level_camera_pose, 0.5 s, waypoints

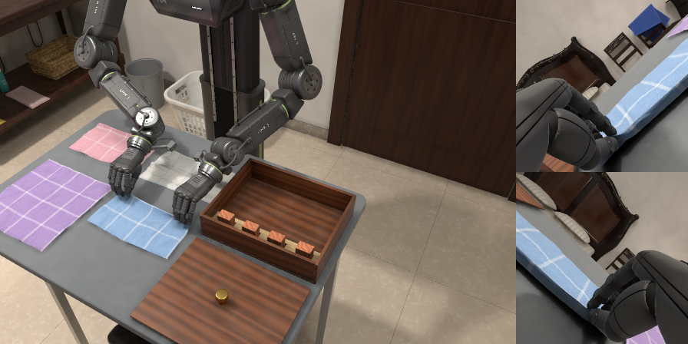R -341 822 849, -17 87 -47, -30 -50 -81, 0, tips 11 32 102, 18 41 104, 2 41 104, -11 45 103, -25 46 93. L -194 822 768, -31 87 -39, 54 50 68, 0, tips 13 -31 103, 18 -42 105, 2 -41 104, -11 -44 103, -25 -46 93. Base. Camera 848, 0 66 75, 100 0 0
R415705462483587453470450419000t500500500i500500500m500500500r500500500l500500500 L451706442469587461554550568000t500500500i500500500m500500500r500500500l500500500 B500500500

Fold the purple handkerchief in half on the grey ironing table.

R415704463484588456469453417043t501480502i500526501m501526501r501522499l502522499 L452704442471588463555547569042t499520502i500476500m501475501r501478499l502478498
